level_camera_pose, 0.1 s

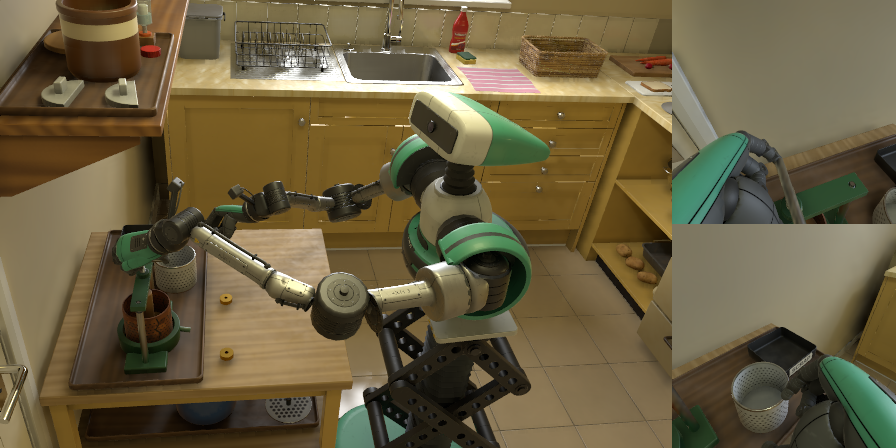R -241 926 1263, -46 82 -33, -59 -1 81, 30, tips 15 16 124, 15 78 126, 6 44 74, -10 40 66, -21 40 60. L -353 839 1069, -7 87 50, 99 0 14, 59, tips 15 4 125, 15 -95 125, 7 -45 63, -10 -43 56, -22 -42 51. Base. Camera 1078, 4 56 83, 100 -8 0
R440732566454582467441499581030t500500500i500500500m500500500r500500500l500500500 L412710517493587550599500514059t500500500i500500500m500500500r500500500l500500500 B500500500

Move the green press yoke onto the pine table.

R440731566454582467441499581031t500499501m500500499 L412709517493587550599500514043t502465501i503537498l501501500
